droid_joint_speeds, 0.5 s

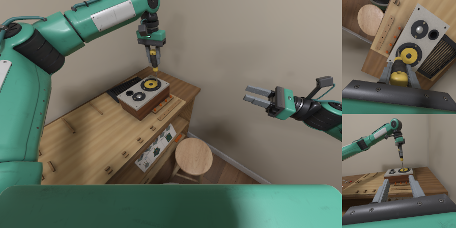R joints 111 101 -117 133 -3 27 86, 449 -283 268, 50 87 0, 87 -50 0, 48. L joints 105 19 -88 71 102 -101 -145, 677 77 277, -1 -1 -100, 32 95 -1, 33. Torso joints 552. Base. Head 0 50. Camera 131 -2 538, 63 0 -77, 0 -100 0

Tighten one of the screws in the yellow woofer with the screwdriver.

[0.00, 0.00, 0.00, 0.00, 0.00, 0.00, 0.00, 0.56, 0.08, 0.01, -0.13, 0.03, 0.10, 0.08, 1.96, 1.00, 0.001, 0.000, 0.000, 0.000, 0.00, 0.00]
